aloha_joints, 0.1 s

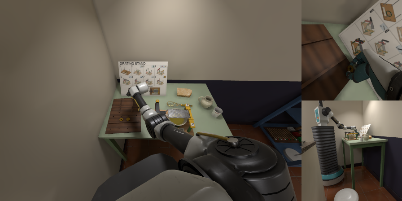R joints 42 -3 48 -3 -53 0, 662 -193 885, 0 -1 -100, 100 5 0, 12, tips 15 27 124, 15 64 126, 7 44 74, -10 40 66, -22 39 60. Torso joints 448. Base. Head -26 49. Camera 63 -37 1548, 59 -29 -75, -43 -90 0
[0.725, -0.060, 0.840, -0.048, -0.919, -0.007, 0.13, 0.015, 0.027, 0.124, 0.015, 0.064, 0.126, 0.007, 0.044, 0.074, -0.010, 0.040, 0.066, -0.022, 0.039, 0.060, 0.448, 0.000, 0.000, 0.000, -0.449, 0.849]

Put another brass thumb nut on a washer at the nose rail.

[0.726, -0.060, 0.839, -0.048, -0.919, -0.007, 0.00, 0.016, 0.037, 0.122, 0.017, 0.054, 0.123, 0.007, 0.044, 0.071, -0.010, 0.040, 0.063, -0.021, 0.039, 0.057, 0.448, 0.000, 0.000, 0.000, -0.449, 0.849]
